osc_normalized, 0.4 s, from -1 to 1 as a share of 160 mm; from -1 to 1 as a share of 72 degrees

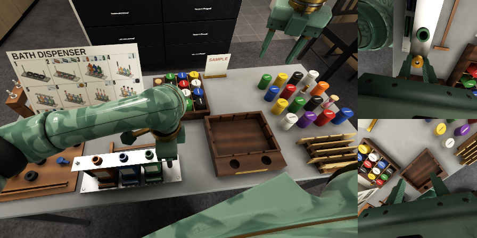R 415 -424 310, 1 1 -100, -71 -71 -1, 59. L 337 -73 134, 0 0 -100, 95 -30 0, 25. Base. Head -22 55. Camera 142 -27 586, 53 -21 -82, -38 -93 0

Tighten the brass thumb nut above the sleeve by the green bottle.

[0.000, 0.000, 0.000, 0.000, 0.000, 0.000, -0.07, 0.000, 0.000, 0.000, 0.001, 0.001, 0.002, 0.27, 0.000, 0.000, 0.000, 0.000, 0.000]
